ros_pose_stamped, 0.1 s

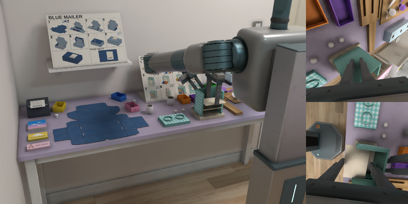R 487 -10 114, 0 0 -100, 100 -2 0, 92. L 581 -7 106, -51 -45 -73, -1 -85 53, 20. Base. Camera -877 820 762, 87 -30 -39, -33 -95 1
right_pose: {position: {x: 0.4874, y: -0.0097, z: 0.1138}, orientation: {x: 0.713, y: 0.701, z: 0.002, w: 0.001}}
right_gripper: {position: 0.0918}
left_pose: {position: {x: 0.5809, y: -0.0067, z: 0.1063}, orientation: {x: 0.928, y: -0.075, z: -0.254, w: 0.263}}
left_gripper: {position: 0.0204}
base: {forward: 0.0000, left: 0.0000, turn_left: 0.000}

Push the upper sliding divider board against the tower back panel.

right_pose: {position: {x: 0.4791, y: -0.0097, z: 0.1249}, orientation: {x: 0.713, y: 0.701, z: 0.001, w: 0.001}}
left_pose: {position: {x: 0.5813, y: -0.0067, z: 0.1061}, orientation: {x: 0.928, y: -0.075, z: -0.253, w: 0.263}}
base: {forward: -0.0001, left: 0.0000, turn_left: 0.000}
